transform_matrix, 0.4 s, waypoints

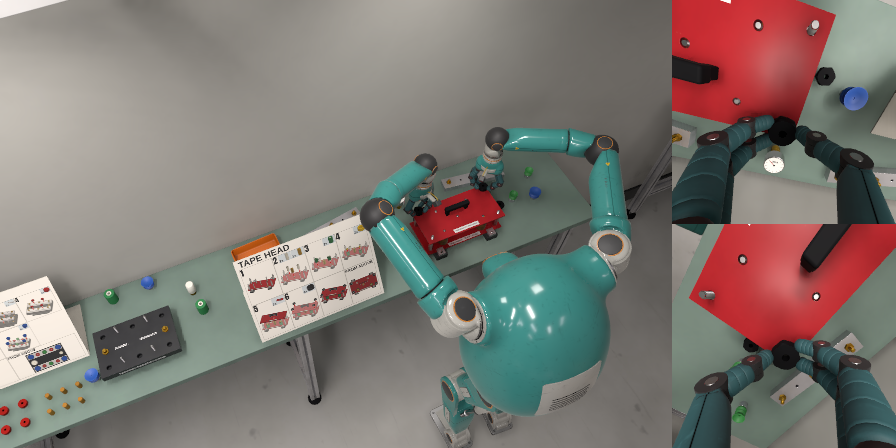R 494 -153 980, 0 1 -100, 75 66 1, 22, tips 0 -20 145, 12 19 146, -12 20 146. L 493 94 979, 1 1 -100, -23 97 1, 22, tips 0 20 145, 12 -19 146, -12 -19 146. Base. Camera -489 721 2639, 52 -18 -83, -38 -93 -4
right matrix: -0.662 0.749 0.000 0.494 0.749 0.662 0.009 -0.153 0.007 0.006 -1.000 0.980; gripper: 0.022; thumb: 0.000 -0.020 0.145; index: 0.012 0.019 0.146; middle: -0.012 0.020 0.146
left matrix: -0.974 -0.227 0.010 0.493 -0.227 0.974 0.011 0.094 -0.012 0.008 -1.000 0.979; gripper: 0.022; thumb: 0.000 0.020 0.145; index: 0.012 -0.019 0.146; middle: -0.012 -0.019 0.146
base: 0.000 0.000 0.000

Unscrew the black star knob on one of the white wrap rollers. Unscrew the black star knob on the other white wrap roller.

right matrix: -0.518 0.856 0.002 0.494 0.856 0.518 0.009 -0.153 0.007 0.006 -1.000 0.981; gripper: 0.028; thumb: 0.000 -0.023 0.145; index: 0.012 0.023 0.147; middle: -0.012 0.023 0.146
left matrix: -0.999 -0.047 0.012 0.495 -0.047 0.999 0.011 0.094 -0.012 0.011 -1.000 0.981; gripper: 0.027; thumb: 0.000 0.023 0.145; index: 0.012 -0.022 0.146; middle: -0.012 -0.023 0.147
